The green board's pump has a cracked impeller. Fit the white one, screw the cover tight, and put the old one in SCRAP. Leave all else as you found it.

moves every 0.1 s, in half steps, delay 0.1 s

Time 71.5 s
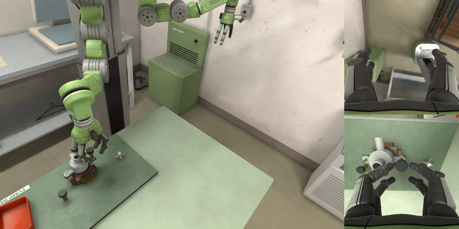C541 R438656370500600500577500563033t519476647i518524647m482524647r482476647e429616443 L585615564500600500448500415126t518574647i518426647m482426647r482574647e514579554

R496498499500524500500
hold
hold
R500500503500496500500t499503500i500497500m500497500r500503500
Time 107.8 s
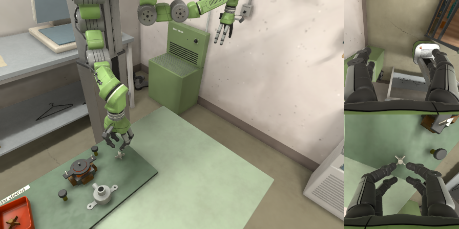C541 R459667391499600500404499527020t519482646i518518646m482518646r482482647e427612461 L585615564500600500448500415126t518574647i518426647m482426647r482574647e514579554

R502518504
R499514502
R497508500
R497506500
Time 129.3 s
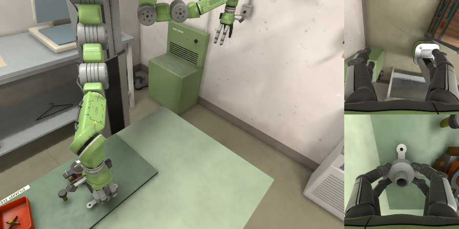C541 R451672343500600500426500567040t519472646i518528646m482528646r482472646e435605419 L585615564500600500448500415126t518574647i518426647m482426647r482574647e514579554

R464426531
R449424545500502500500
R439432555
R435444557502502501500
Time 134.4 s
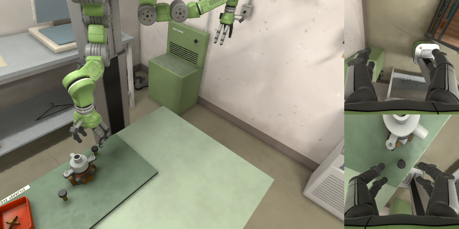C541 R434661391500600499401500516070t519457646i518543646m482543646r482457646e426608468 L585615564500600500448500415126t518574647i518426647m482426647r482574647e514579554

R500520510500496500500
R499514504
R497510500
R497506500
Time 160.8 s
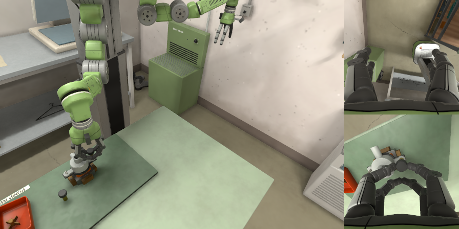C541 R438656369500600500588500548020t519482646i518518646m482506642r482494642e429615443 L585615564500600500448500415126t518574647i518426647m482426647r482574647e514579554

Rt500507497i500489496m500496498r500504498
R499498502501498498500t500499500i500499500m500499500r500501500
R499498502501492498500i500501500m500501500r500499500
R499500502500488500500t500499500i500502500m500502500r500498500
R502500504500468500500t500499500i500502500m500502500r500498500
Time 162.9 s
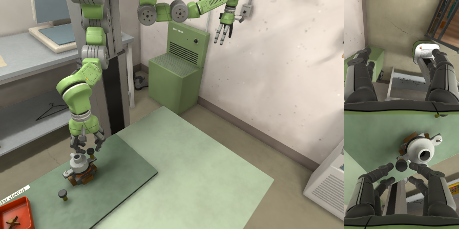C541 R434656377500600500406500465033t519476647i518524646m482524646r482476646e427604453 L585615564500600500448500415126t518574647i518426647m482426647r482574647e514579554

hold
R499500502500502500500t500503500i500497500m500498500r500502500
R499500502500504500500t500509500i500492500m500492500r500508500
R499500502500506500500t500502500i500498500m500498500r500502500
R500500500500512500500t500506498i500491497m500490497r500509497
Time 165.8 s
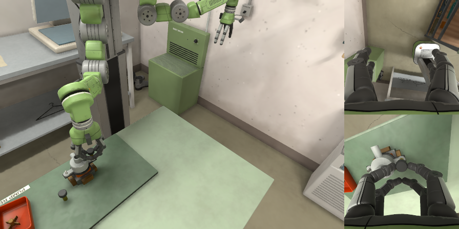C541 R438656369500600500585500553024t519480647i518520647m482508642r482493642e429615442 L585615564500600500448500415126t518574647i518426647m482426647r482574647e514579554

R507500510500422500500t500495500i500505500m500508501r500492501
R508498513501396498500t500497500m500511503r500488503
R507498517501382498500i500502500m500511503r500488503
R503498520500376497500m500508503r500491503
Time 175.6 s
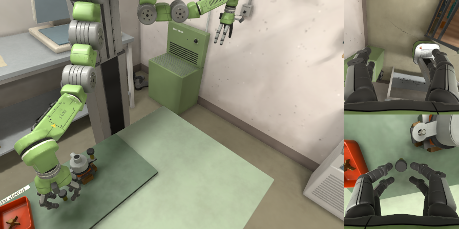C541 R422671336500600500584500554035t519475647i518526647m482525646r482475646e424606413 L585615564500600500448500415126t518574647i518426647m482426647r482574647e514579554

R499498502t500512500i500488500m500489500r500512500
R499496502500502500500t500502499i500496499m500497499r500504499
R499498502t500505497i500490496m500493497r500507497
Rt500511494i500482492m500487494r500512494
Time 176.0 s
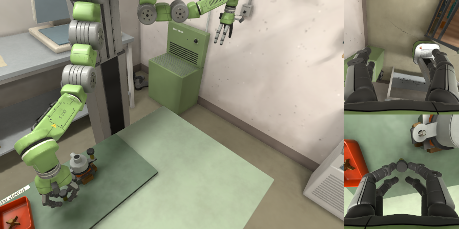C541 R422671336500600500585500553022t519481647i518519647m482516645r482485645e424606413 L585615564500600500448500415126t518574647i518426647m482426647r482574647e514579554

Rt500513495i500482493m500486494r500514494
R499496502t500515494i500481492m500488495r500511495
R499484504498502499500t500515495m500493498
R500468507i500480493r500506498
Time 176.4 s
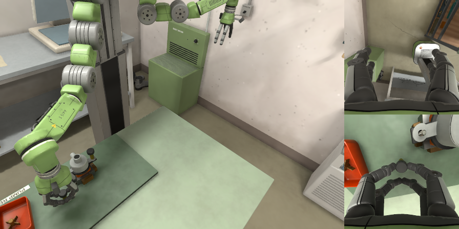C541 R422670336500600500585500553020t519483646i518519646m482506642r482494642e424606413 L585615564500600500448500415126t518574647i518426647m482426647r482574647e514579554

R499448519500502500500t500514495
R497432532500502500500
R496428544500504500500
R495432548500504500500
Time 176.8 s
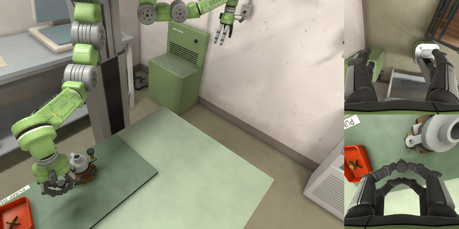C541 R422658341500600499586500551020t519483646i518519646m482506642r482494642e424607418 L585615564500600500448500415126t518574647i518426647m482426647r482574647e514579554

R496442547502504501500
R497456539
R498472530503502500500
R498486523
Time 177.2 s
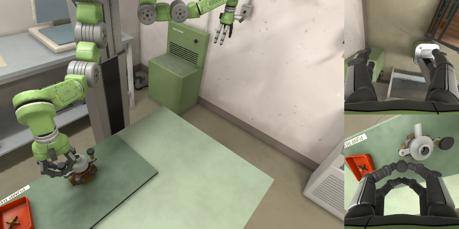C541 R422649349500600499587501550020t519483646i518519646m482506642r482494642e424607424 L585615564500600500448500415126t518574647i518426647m482426647r482574647e514579554

R498500513
R498506506
R498508503
R499506502
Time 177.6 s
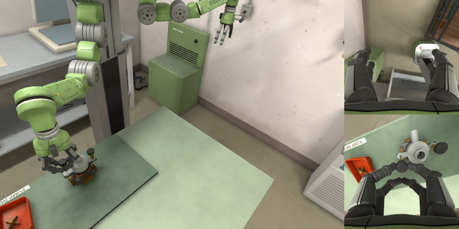C541 R421650351500600500587500549020t519483646i518519646m482506642r482494642e424608425 L585615564500600500448500415126t518574647i518426647m482426647r482574647e514579554

hold
R499500502
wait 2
R494500505
R491504509
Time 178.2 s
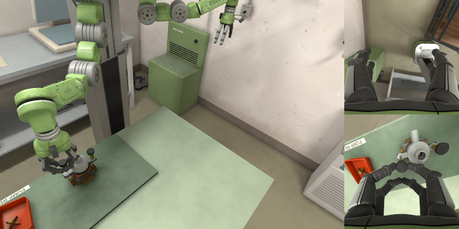C541 R421650351500600500587500549020t519483646i518519646m482506642r482494642e424608426 L585615564500600500448500415126t518574647i518426647m482426647r482574647e514579554

R493506507
R496506502
R497506500
R499508502
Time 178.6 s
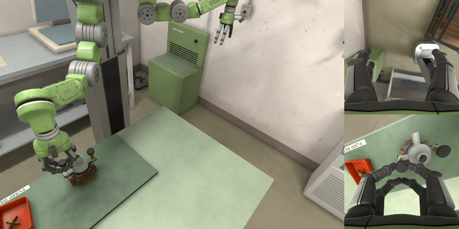C541 R420652352500600500587500550020t519483646i518519646m482506642r482494642e424609426 L585615564500600500448500415126t518574647i518426647m482426647r482574647e514579554

R499514502
R499516502
R497514500500506500500
R496510499500518500500
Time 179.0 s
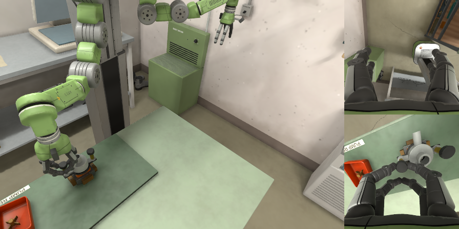C541 R420655352500600500588500548020t519483646i518519646m482506642r482494642e424610427 L585615564500600500448500415126t518574647i518426647m482426647r482574647e514579554

R492506497500544500500
R490502497498570499500
R486500500497594500500
R482500502500610500500
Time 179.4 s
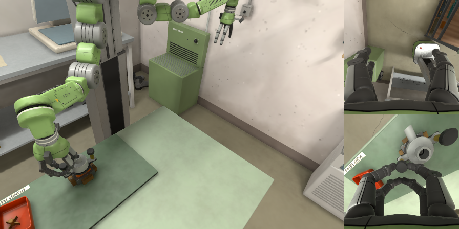C541 R418656351500600500600500504020t519483646i518518646m482506642r482494642e423611426 L585615564500600500448500415126t518574647i518426647m482426647r482574647e514579554

R481500506500616500500
R481500509500618500500
R482500512500618500500
R485500514500618500500
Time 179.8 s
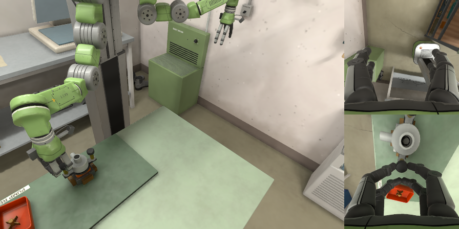C541 R415656353501600500570499429020t519483646i518519646m482506642r482494642e422613427 L585615564500600500448500415126t518574647i518426647m482426647r482574647e514579554

R487500518499618502500
R492500519500618500500
R495502521500618500500
R498500520502618501500
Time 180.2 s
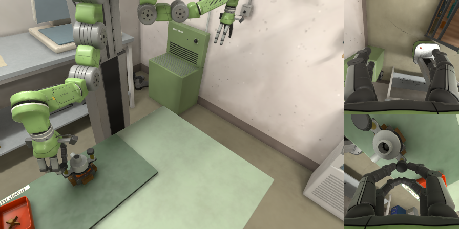C541 R414656356500600499493499400020t519483646i518519646m482506642r482494642e422616430 L585615564500600500448500415126t518574647i518426647m482426647r482574647e514579554

R503500520502618501500
R506500519500614500500
R506500516500598500500
R506502512500578500500
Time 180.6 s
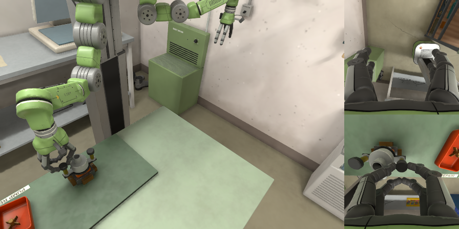C541 R416656359500600499424500435020t519483646i518519646m482506642r482494642e423618432 L585615564500600500448500415126t518574647i518426647m482426647r482574647e514579554

R501502508500546500500
R498500506
hold
hold
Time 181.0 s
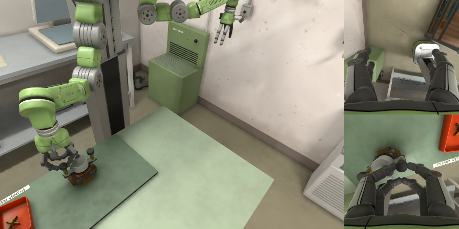C541 R416656359500600499412500452020t519483647i518519646m482506642r482494642e423618432 L585615564500600500448500415126t518574647i518426647m482426647r482574647e514579554

R499498502500500500500
hold
R498498503
hold
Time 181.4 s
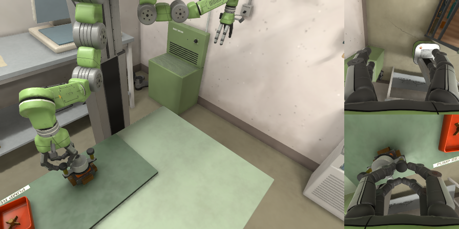C541 R416656359500600499412500453020t519483647i518519646m482506642r482494642e423618432 L585615564500600500448500415126t518574647i518426647m482426647r482574647e514579554

R499498502500500500500
hold
hold
hold
R498500503500496500500t500510497i500485495m500496498r500504498
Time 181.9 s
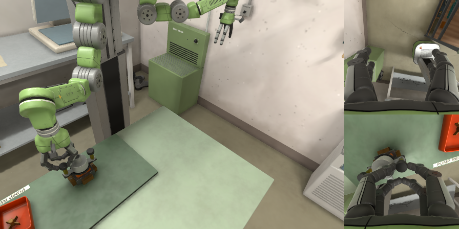C541 R416656359500600499412499453020t519483647i518519646m482506642r482494642e423618432 L585615564500600500448500415126t518574647i518426647m482426647r482574647e514579554

R495502504501492498500t500503499i500496499m500499499r500501499
R494502505501488498500t500499500i500501500m500501500r500499500
R495500504502480501500t500499500i500501500m500502500r500498500
R493500500502452501500t500499500i500502500m500503500r500497500
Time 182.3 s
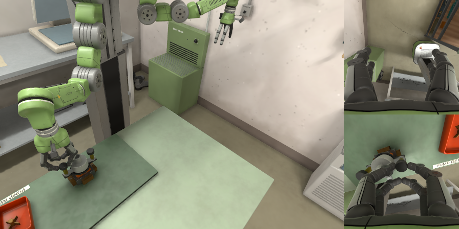C541 R416656359500600500416500445024t519481647i518520647m482507643r482492643e423618432 L585615564500600500448500415126t518574647i518426647m482426647r482574647e514579554

R490498493500420500500t500498500i500502500m500503500r500497500
R488500489500396500500t500495500i500505500m500509502r500491502
R492498484500382500500t500496500m500511503r500489503
R496498482500376500500i500502500m500511503r500490503
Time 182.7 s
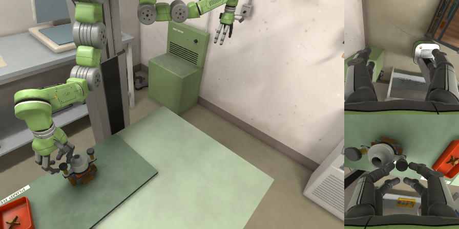C541 R414656357500600500470500405033t519476647i518525647m482515644r482484644e422616430 L585615564500600500448500415126t518574647i518426647m482426647r482574647e514579554

R498498482500376500500m500508502r500493502
R502498484500376500500r500495501
R506498485500376500500i500499500m500503501r500497501
R509498487500376500500
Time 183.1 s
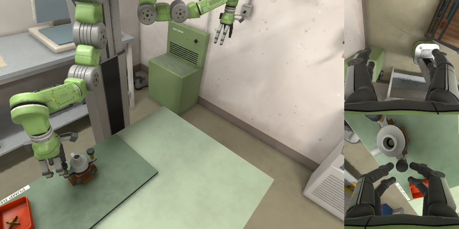C541 R414656353500600500555500417033t519476647i518525647m482523646r482477646e422614427 L585615564500600500448500415126t518574647i518426647m482426647r482574647e514579554

R514498490501376498500
R515498493500376500500
R517498497500378500500
R517498500500386500500
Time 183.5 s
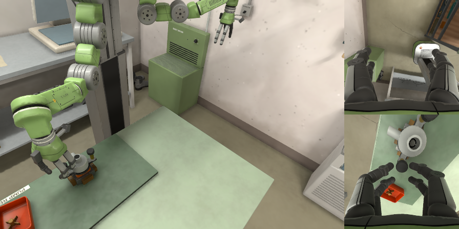C541 R418656351500600500599500490033t519476647i518524647m482523647r482476647e423611426 L585615564500600500448500415126t518574647i518426647m482426647r482574647e514579554

R515498503500402500500
R507498505500440500500
R500498503
hold
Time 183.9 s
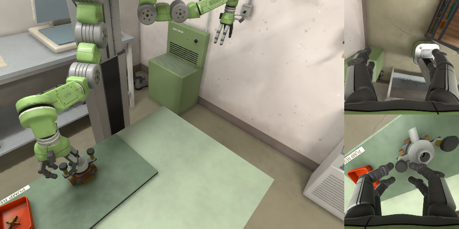C541 R420656351500600500593500536033t519476647i518524647m482523647r482476647e424611426 L585615564500600500448500415126t518574647i518426647m482426647r482574647e514579554

hold
Rt499504500i500497500m500497500r500503500
R498498499498504499500t499506500i500491500m500492500r500508500
R498498499498506499500t500506500i500489500m500490500r500510500
R497498500501512498500t500506500i500494500m500495500r500505500
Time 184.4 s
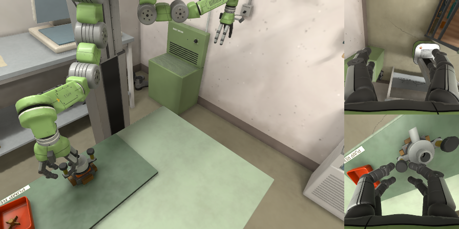C541 R420656351500600500594500534024t518480647i518520647m482519647r482481647e424611426 L585615564500600500448500415126t518574647i518426647m482426647r482574647e514579554

R493500500500538500500t500502499i500497499
R487500501500570500500t500508497i500489496m500493497r500507497
R483500503500598500500t500513494i500481492m500485493r500515493
R480500503500614500500t500517493i500476489m500481491r500519491
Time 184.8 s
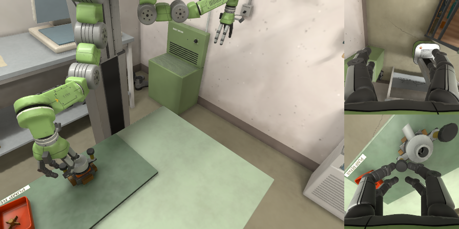C541 R418656351500600500600500500022t518481647i518519647m482512645r482488645e423611426 L585615564500600500448500415126t518574647i518426647m482426647r482574647e514579554

R481498509500622500500m500487494r500513494
R482498512500624500500
R484498516500624500500
R487498518500624500500
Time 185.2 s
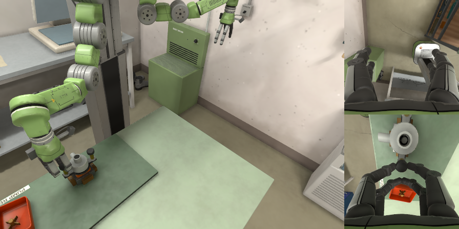C541 R415656353501600500564500423020t518482647i518518647m482506642r482494642e422614427 L585615564500600500448500415126t518574647i518426647m482426647r482574647e514579554

R493498520500624500500
R496498519500624500500
R501498520500624500500
R505498521500624500500
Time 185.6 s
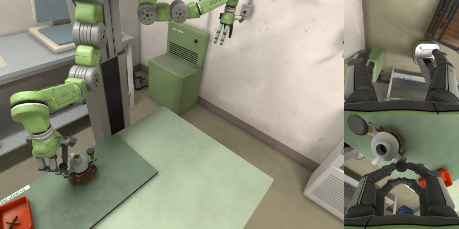C541 R414656356501600500481500402020t518482647i518518647m482506642r482494642e422616430 L585615564500600500448500415126t518574647i518426647m482426647r482574647e514579554

R507498517500622500500
R510498514500612500500
R506498509500572500500
hold
